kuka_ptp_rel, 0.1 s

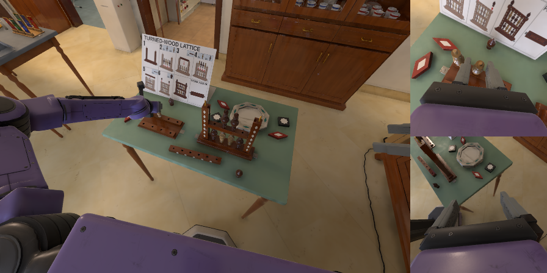R joints 126 97 61 97 98 82 -77, 496 -452 286, 45 54 -71, 76 -65 0, 94. L joints 103 56 45 94 27 37 76, 648 368 98, 71 9 -70, 12 -99 0, 36. Torso joints 752. Base. Camera 121 14 696, 55 11 -83, 20 -98 0

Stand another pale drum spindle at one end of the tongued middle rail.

R: PTP_REL {A1 -0.01, A2 -0.07, A3 -0.04, A4 -0.06, A5 0.05, A6 -0.04, A7 0.00}
L: PTP_REL {A1 -0.03, A2 -0.06, A3 0.00, A4 -0.08, A5 0.06, A6 -0.04, A7 0.00}
